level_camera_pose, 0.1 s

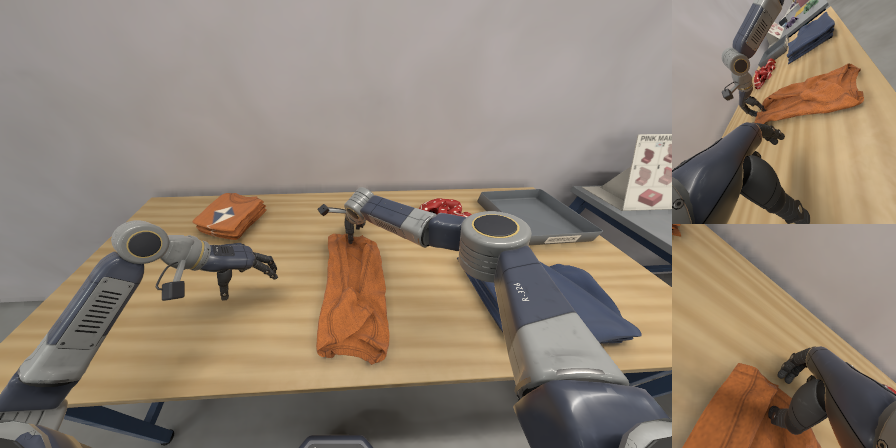R 51 550 587, 0 100 -3, 0 3 100, 41, tips 15 19 124, 23 75 125, 7 75 126, -10 40 66, -21 39 59. L -208 463 319, 6 100 4, -86 7 -50, 96, tips 15 12 123, 24 -106 124, 7 -107 125, -10 -40 66, -22 -39 60. Base. Head 0 40. Camera 1386, 0 65 76, 100 0 0
R513638397500600497500503600041t500500500i500500500m500500500r500500500l500500500 L448616330506600504414507450096t500500500i500500500m500500500r500500500l500500500 B500500500 E500500

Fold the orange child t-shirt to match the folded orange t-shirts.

Lt501500500r500500501l501500500
